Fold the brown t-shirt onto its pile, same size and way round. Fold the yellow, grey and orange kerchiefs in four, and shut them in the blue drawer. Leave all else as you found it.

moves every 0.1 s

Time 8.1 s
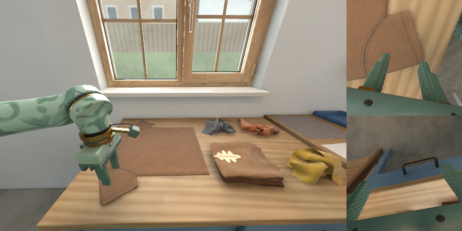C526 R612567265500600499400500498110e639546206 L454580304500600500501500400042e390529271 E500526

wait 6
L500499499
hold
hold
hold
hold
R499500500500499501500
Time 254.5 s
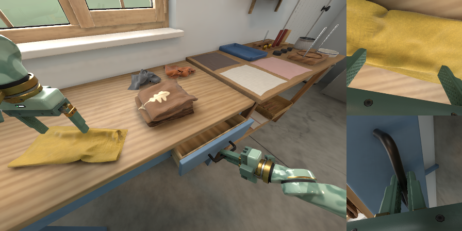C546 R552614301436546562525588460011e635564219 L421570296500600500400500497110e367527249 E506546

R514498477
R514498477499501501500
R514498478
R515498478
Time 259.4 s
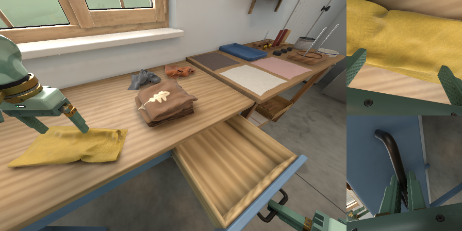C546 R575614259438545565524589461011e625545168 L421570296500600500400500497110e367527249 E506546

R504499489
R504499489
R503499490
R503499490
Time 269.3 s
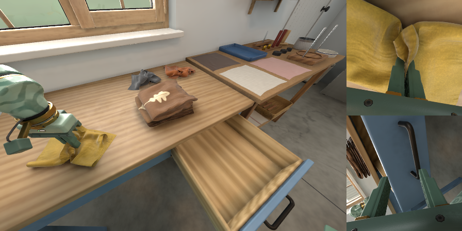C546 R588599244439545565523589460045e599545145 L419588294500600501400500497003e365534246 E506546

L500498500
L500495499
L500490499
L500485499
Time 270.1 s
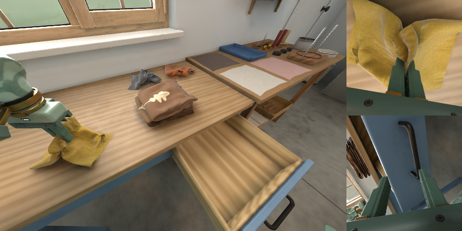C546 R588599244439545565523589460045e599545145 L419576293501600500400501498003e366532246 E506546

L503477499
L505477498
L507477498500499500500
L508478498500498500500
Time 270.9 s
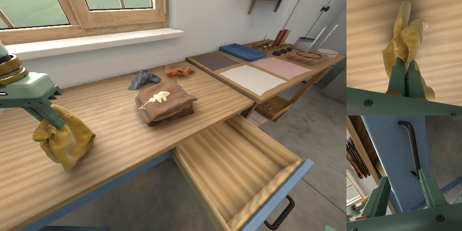C546 R588599244439545565523589460045e599545145 L426560292500600500400500493003e369523252 E506546

L513485497500498500500
L514486497500497500500
L516487498500497500500e507487509
L518488498500497500500e510484510
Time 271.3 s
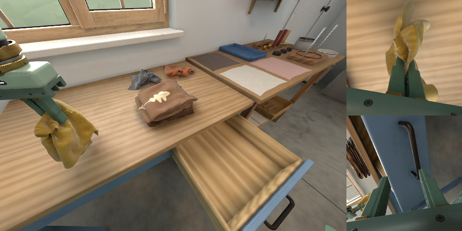C546 R588599244439545565523589460045e599545145 L432553292500600500401500489003e372518256 E506546

L520489498500497499500
L521490497500497499500
L520492497500497500500
L518493498
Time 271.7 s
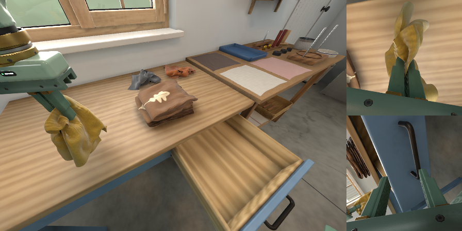C546 R588599244439545565523589460045e599545145 L441549291500600500401500485003e377513262 E506546

L514496498500498500500
L510497499
hold
hold
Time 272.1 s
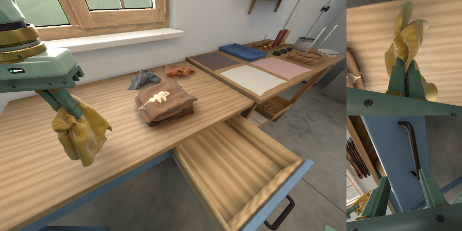C546 R588599244439545565523589460045e599545145 L444549291500600500401500483003e380511265 E506546

L500500499500500499500
hold
hold
hold
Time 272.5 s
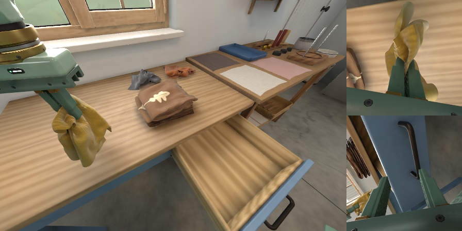C546 R588599244439545565523589460045e599545145 L444549290501600500401501483003e380511265 E506546

hold
hold
L500499500
hold
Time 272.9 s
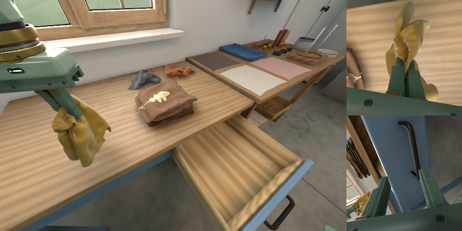C546 R588599244439545565523589460045e599545145 L444549291501600500401501483003e380511265 E506546

hold
hold
hold
L505500499500499499500
L511500498
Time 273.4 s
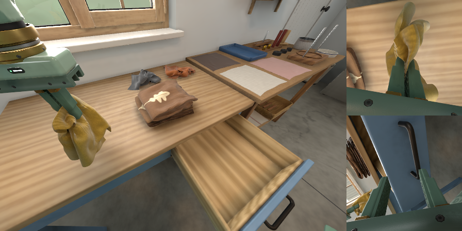C546 R588599244439545565523589460045e599545145 L445549291501600500401501483003e380511265 E506546

L518500496501498498500
L525500495502497496500
L531500494502497494500
L534500495502497494500
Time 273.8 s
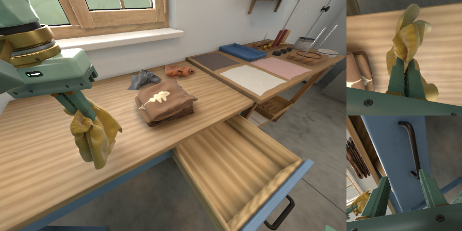C546 R588599244439545565523589460045e599545145 L453549289504600502402505480003e384510270 E506546

L536501496502496494500
L536501496502496494500
L536501496502496494500
L536501496502496493500
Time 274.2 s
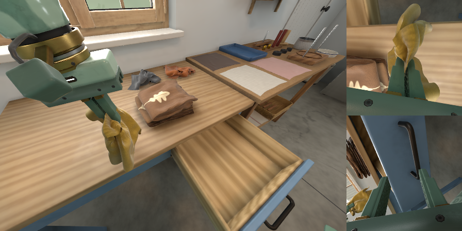C546 R588599244439545565523589460045e599545145 L470549288513599506404514475003e393509278 E506546

L536502497502496493500
L535502498502496494500
L536502499503497494500e525496514
L535502500503497494500
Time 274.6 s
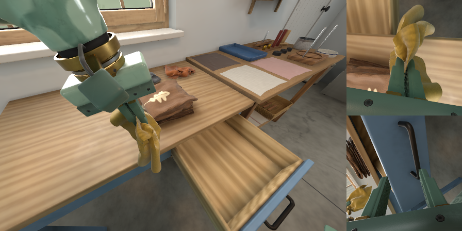C546 R588599244439545565523589460045e599545145 L485550287521597510407523470003e403508285 E506546

L535502501502496494500
L535502502502496493500
L535502502503496493500
L534501503503497494500
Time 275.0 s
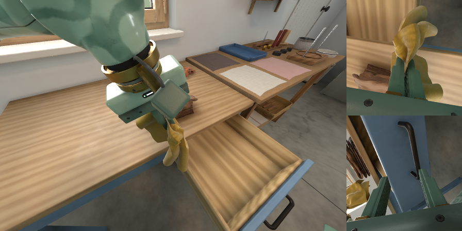C546 R588599244439545565523589460045e599545145 L498551288527595514411530467003e414508290 E506546

L535501504502497494500
L535502504502498494500
L535503504502498494500
L536503505502498493500
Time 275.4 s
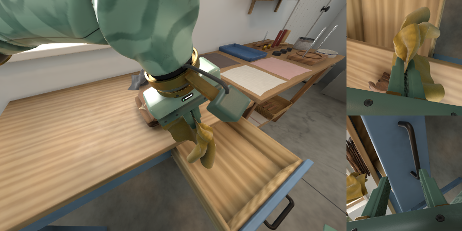C546 R588599244439545565523589460045e599545145 L514552290535592519415539464003e426509294 E506546

L536503506502498493500
L536503506503498494500
L536504506503498494500
L536504506502498494500
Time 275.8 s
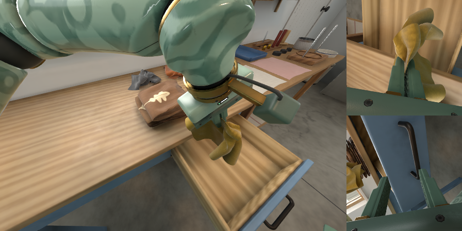C546 R588599244439545565523589460045e599545145 L530554293542588523420547463003e437511297 E506546

L536504508502499493500
L535505508502499493500
L533505509503498494500
L533505509503498494500
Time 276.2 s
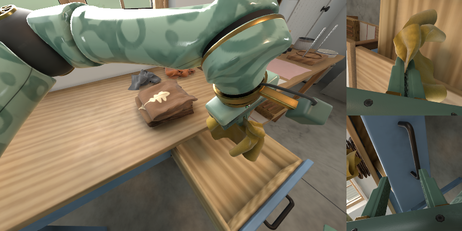C546 R588599244439545565523589460045e599545145 L545556296549584526425555463003e448514297 E506546

L532506509502498494500
L530507510502498494500
L529508511502498494500
L527508512502498494500
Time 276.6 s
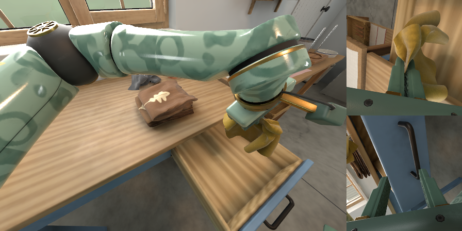C546 R588599244439545565523589460045e599545145 L558559301554579529431562462003e458519297 E506546

L525511512502499496500
L524515511502500497500
L524518511
L523521511501500498500
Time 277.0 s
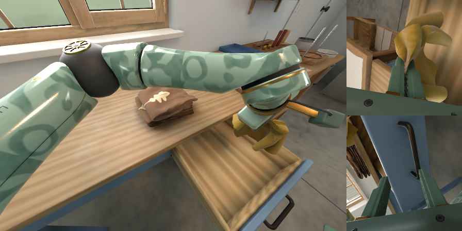C546 R588599244439545565523589460045e599545145 L567565305557576531434565463003e466525296 E506546

L522524511
L521526511502500498500
L518525510
L515522509
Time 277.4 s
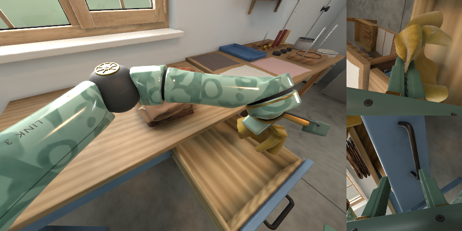C546 R588599244439545565523589460045e599545145 L578576310559574532435567464003e473533294 E506546

L511517507501499499500
L507512504
L503506502
hold
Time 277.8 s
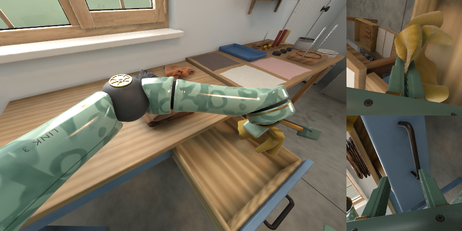C546 R588599244439545565523589460045e599545145 L581582311559574533436568464003e477537293 E506546

hold
hold
hold
hold
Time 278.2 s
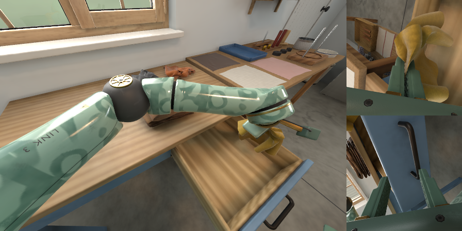C546 R588599244439545565523589460045e599545145 L581582312559574533436568464003e477537293 E506546

hold
hold
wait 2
L498499501 B500500499
L496499502 B500500496
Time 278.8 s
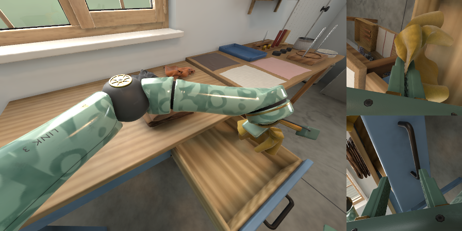C546 R588599244439545565523589460045e599545145 L581582312559574533436568464003e477537293 E506546

L493499504500499499500 B500500492
L490499507500497499500 B500500489
L486499508500497500500 B500500486
L483499509500497500500 B500500483
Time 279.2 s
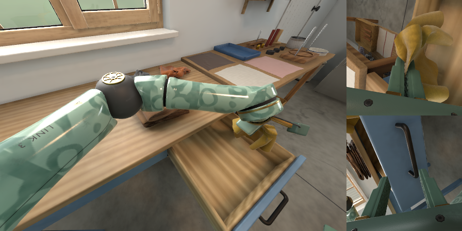C546 R588599244439545565523589460045e599545145 L576581315559573535437568462003e472537294 E506546

L481500510500496500500 B500500480
L480500512500495500500 B500500479
L479499512500495501500 B500500478
L478499511500496500500 B500500477
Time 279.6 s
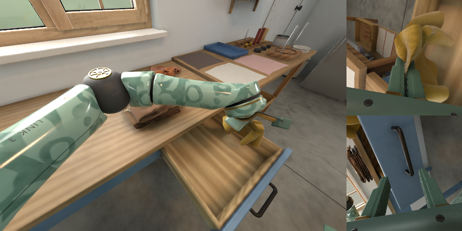C546 R588599244439545565523589460045e600545146 L567582320556574538439568458003e465535297 E506546

L478499511500496500500 B500500477
L479500510500495500500e483502506 B500500478
L480499509500495500500 B500500480
L482500508500496500500 B500500481
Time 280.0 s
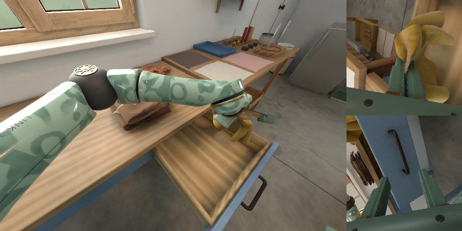C546 R588599243439545565523589460045e599544145 L559581323554573542443568454003e458535299 E506546

L484499507500497500500 B500500484
L487500505500498500500 B500500487
L490499504500498500500 B500500490
L494499502 B500500493
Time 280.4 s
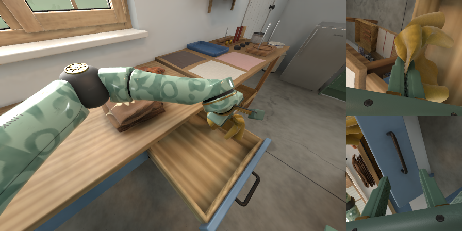C546 R588599243439545565523589460045e599544145 L554581325552574543444568452003e453535300 E506546

L497499501
hold
hold
hold
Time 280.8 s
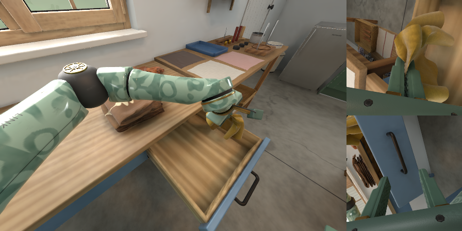C546 R588599243439545565523589460045e599545144 L553581326552574543444568452003e453535300 E506546

hold
hold
hold
L500495499
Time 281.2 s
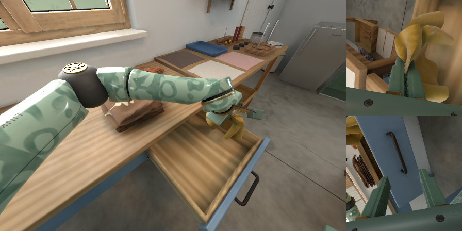C546 R588599243439545565523589460045e599545144 L553581326552574543444568452003e453535300 E506546

L501489499
L502482499
L503477500
L504474500
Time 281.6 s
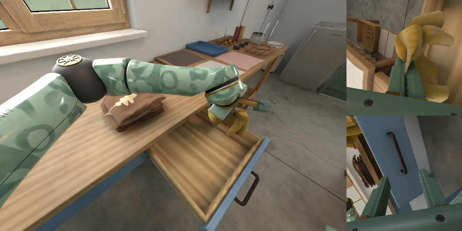C546 R588599243439545565523589460045e599545144 L554573326552574543444568452003e454531300 E506546

L506474501
L508481502501500500500
L509487504
L511493505501500499500
